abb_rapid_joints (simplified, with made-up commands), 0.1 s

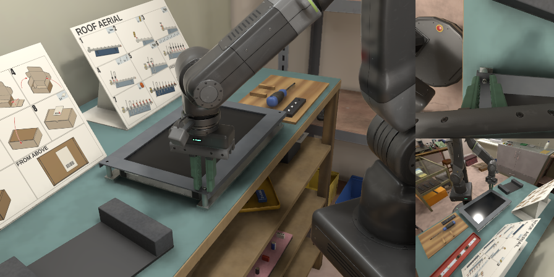R joints -78 23 106 0 51 119, 199 353 59, 0 0 -100, 65 76 0, 15. Torso joints 354. Base. Camera -507 599 549, 83 -30 -47, -36 -93 -4
MoveAbsJ [-78.4,23.4,105.7,-0.1,50.8,119.0], v10, fine, tool0;
g_MoveTo 14.8;
Set_torso [353.5];
Set_base [0.0,0.0,0.0];

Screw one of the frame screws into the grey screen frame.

MoveAbsJ [-78.4,23.5,105.7,-0.1,50.7,90.5], v10, fine, tool0;
Set_base [-0.1,0.0,0.0];
